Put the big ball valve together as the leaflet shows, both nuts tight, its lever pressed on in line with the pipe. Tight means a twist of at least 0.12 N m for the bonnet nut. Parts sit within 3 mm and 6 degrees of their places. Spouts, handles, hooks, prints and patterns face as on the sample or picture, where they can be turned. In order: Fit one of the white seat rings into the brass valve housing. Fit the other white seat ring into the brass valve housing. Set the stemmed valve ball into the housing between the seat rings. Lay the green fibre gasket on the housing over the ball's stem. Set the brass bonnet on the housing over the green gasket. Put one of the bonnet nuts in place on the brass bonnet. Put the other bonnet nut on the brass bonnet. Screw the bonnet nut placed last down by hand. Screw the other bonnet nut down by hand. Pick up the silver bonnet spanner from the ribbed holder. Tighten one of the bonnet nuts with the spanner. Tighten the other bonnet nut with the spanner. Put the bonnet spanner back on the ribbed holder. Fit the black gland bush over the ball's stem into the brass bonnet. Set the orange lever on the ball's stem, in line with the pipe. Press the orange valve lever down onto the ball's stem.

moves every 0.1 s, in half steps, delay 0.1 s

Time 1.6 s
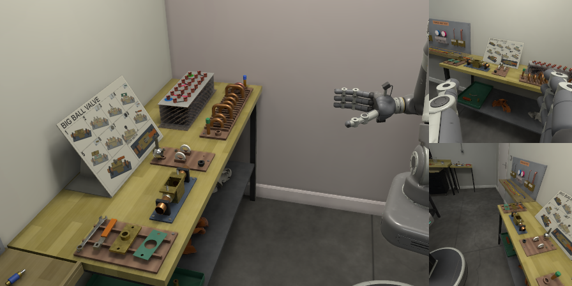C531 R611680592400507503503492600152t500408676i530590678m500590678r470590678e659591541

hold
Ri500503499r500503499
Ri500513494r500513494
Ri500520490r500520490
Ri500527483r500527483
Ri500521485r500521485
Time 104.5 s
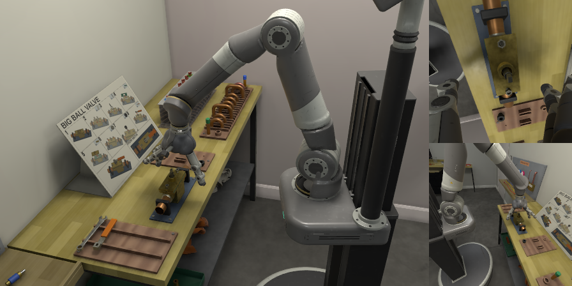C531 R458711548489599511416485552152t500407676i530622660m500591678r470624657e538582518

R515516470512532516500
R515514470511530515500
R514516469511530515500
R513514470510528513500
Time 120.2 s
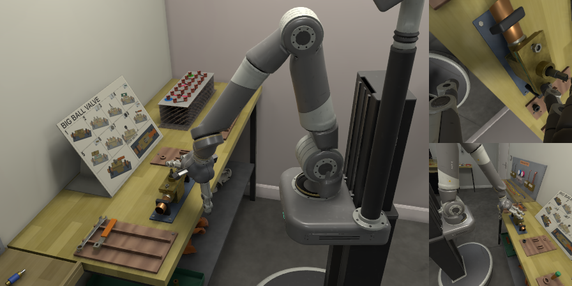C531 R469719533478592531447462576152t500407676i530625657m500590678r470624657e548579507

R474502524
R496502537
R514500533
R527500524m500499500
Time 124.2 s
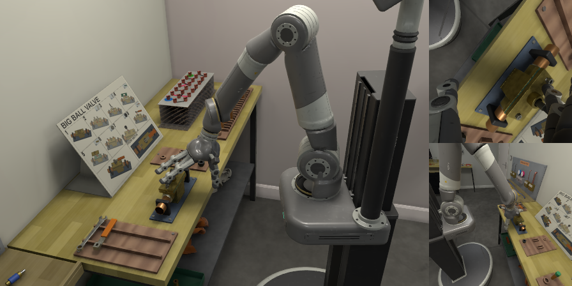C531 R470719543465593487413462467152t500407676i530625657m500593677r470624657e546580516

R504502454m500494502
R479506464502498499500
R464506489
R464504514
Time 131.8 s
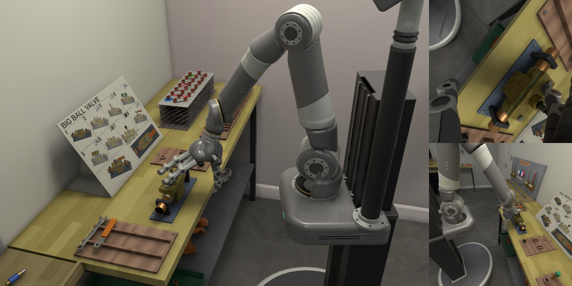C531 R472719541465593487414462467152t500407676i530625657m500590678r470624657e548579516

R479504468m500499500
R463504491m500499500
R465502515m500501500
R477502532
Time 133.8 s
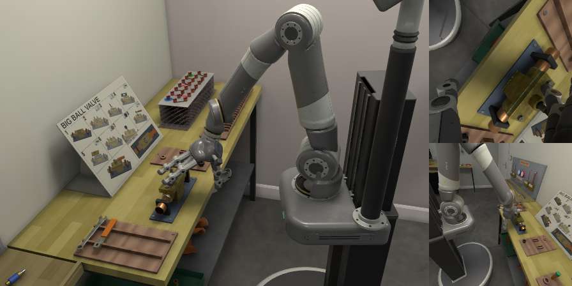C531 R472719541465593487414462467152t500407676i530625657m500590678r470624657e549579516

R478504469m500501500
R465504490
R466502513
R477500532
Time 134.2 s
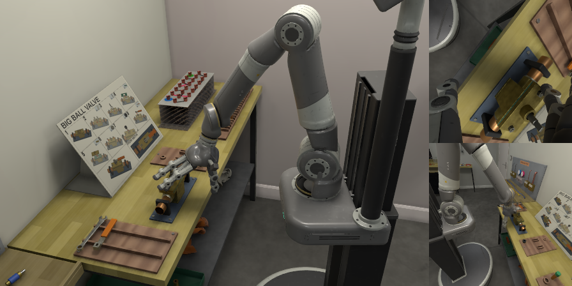C531 R467720536465593487414462466152t500407676i530625657m500591678r470624657e548579515

R499500538
R520498535m500497501
R533498518
R538498490m500495502
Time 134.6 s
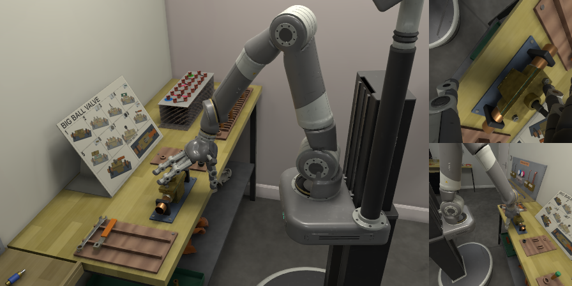C531 R468719543465593487414462467152t500407676i530625657m500592677r470624657e545580517

R525500467
R501502458
R478502469m500501500
R466504492
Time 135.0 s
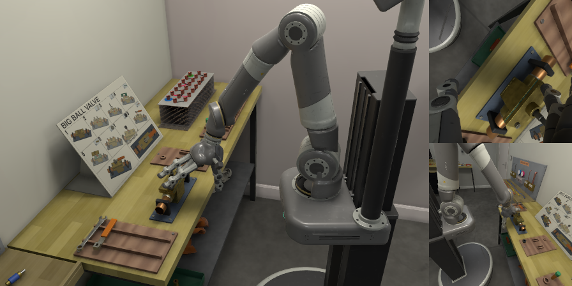C531 R471719536465593487414462467152t500407676i530625657m500590678r470624657e550579515

R467502514
R476500530
R488498532m500498500
R492490518
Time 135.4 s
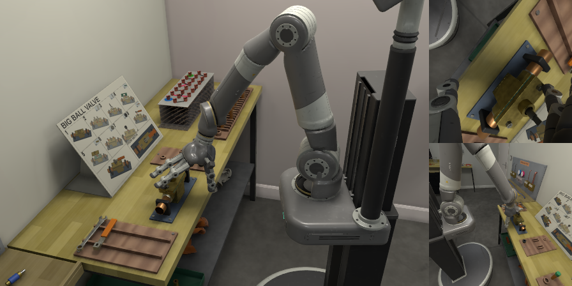C531 R465720540465593487414463466152t500407676i530625657m500593677r470624657e545580516

R493478500m500497501
R498466480
R501470478
R503486489
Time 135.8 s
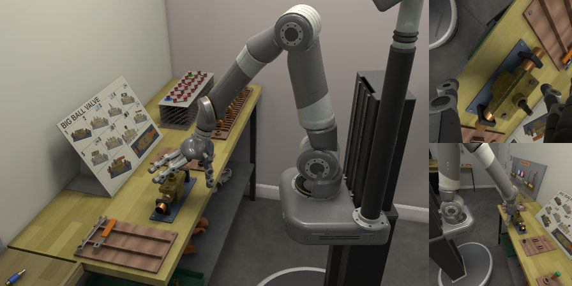C531 R464714539465593487414462467152t500407676i530625657m500590678r470624657e548579515

R499498498m500501500
hold
hold
R505506493
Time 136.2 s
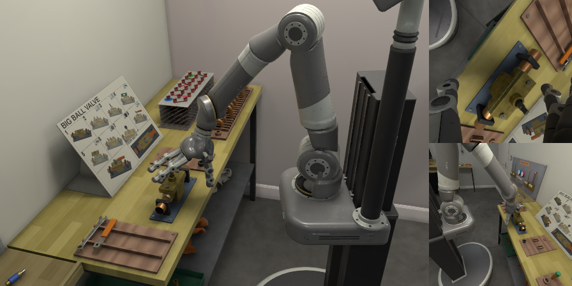C531 R464713538465593487413463467152t500407676i530625657m500591678r470624657e550579514

R509514488
R511518487
R510518490
R507518496
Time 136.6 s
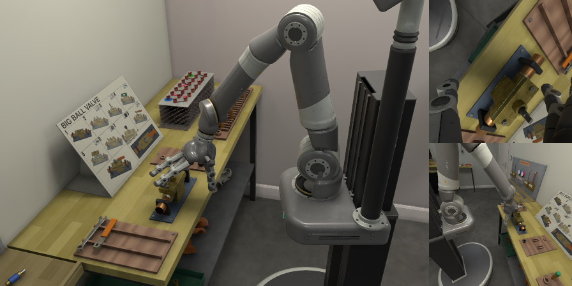C531 R466716535465593487413463467152t500407676i530625657m500591678r470624657e549579514

R501516506
R495512524
R492508539
R506502543
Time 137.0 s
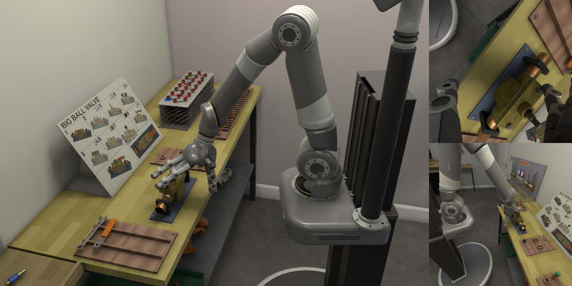C531 R466719538465593487414462466152t500407676i530625657m500593677r470624657e546580516

R527500531m500496501
R536498502m500495502
R533498477m500496501
R512500461m500499500
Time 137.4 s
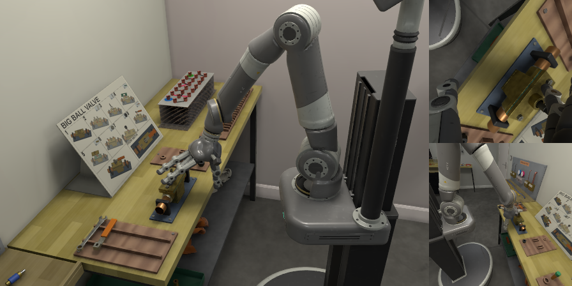C531 R471719542465593487414462467152t500407676i530625657m500591678r470624657e547579517

R490502459
R472504479m500501500
R461502504
R471502521
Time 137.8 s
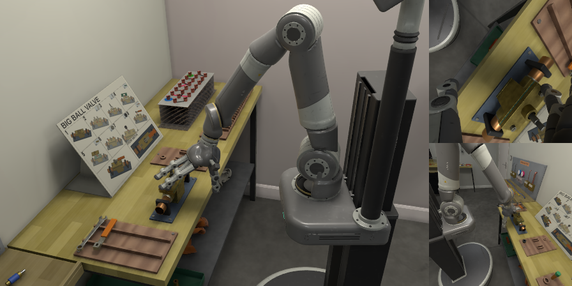C531 R468720536465593487414463466152t500407676i530625657m500590678r470624657e549579515

R486500536
R510498538
R528498528m500496502
R536498502
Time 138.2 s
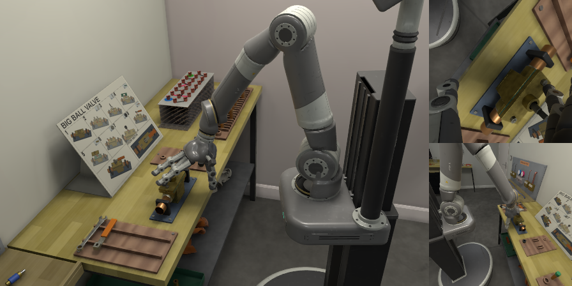C531 R467719543465593487414463466152t500407676i530625657m500594677r470624657e545580517

R534500478m500495502
R513500463m500498500
R489502460
R472504479m500501500
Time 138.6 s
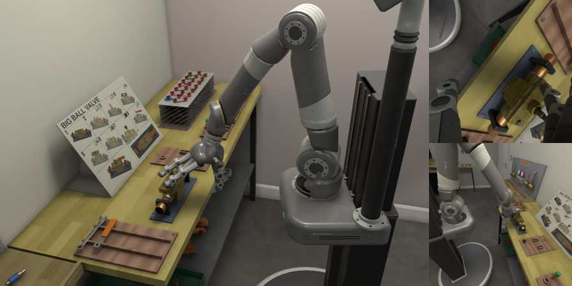C531 R472719538464593487414462467152t500407676i530625657m500590678r470624657e550579515

R463504503m500501500
R472502523
R484500537
R508498537
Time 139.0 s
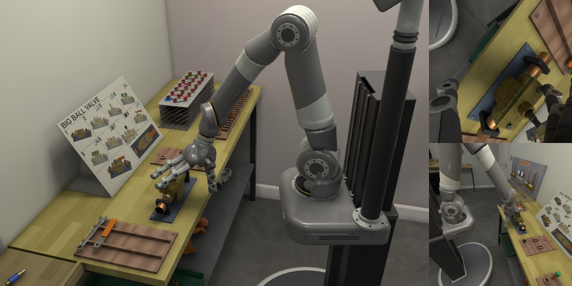C531 R465720539465593487414463466152t500407676i530625657m500593677r470624657e546580516

R528498528m500496502
R537498504m500495502
R535500480m500495502
R513500463m500498501
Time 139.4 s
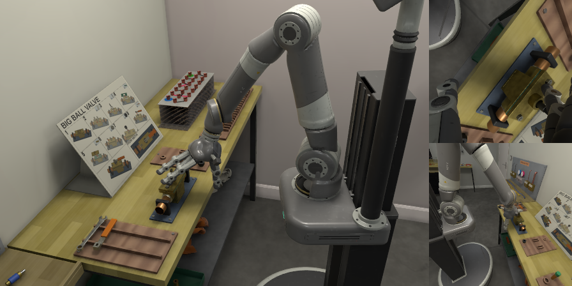C531 R471719542465593487414462467152t500407676i530625657m500591678r470624657e548579517

R489502460
R471504477m500501500
R463502503m500501499
R472502523
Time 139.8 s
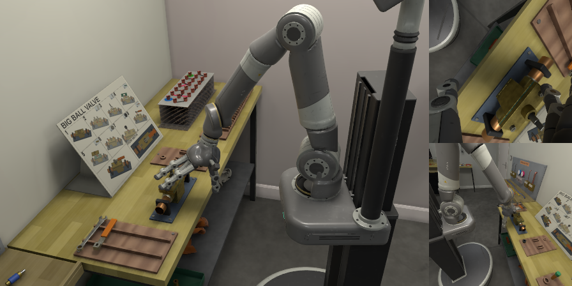C531 R468720536465593487414462466152t500407676i530625657m500591678r470624657e549579515

R486500536
R509498539m500497501
R528498528
R536498502m500495502
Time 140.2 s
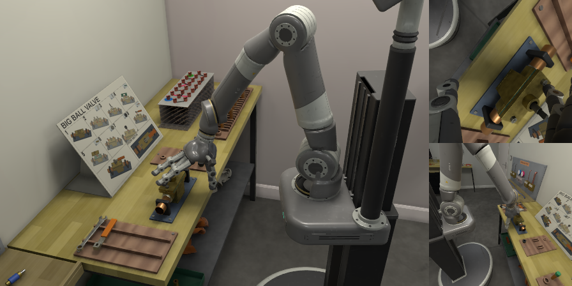C531 R467719543465593487414463466152t500407676i530625657m500593677r470624657e545580517

R533500477
R513500463m500499501
R489502460
R472504479m500501500
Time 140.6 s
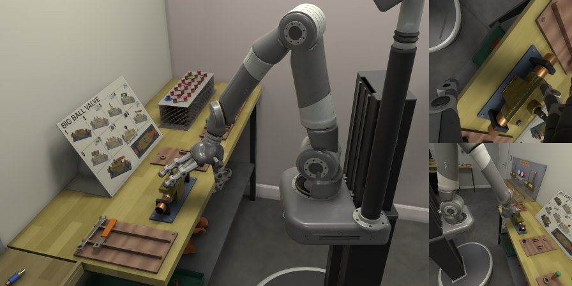C531 R472719538465593487414462467152t500407676i530625657m500590678r470624657e550579516

R464502505
R472502523
R485500534
R508498537
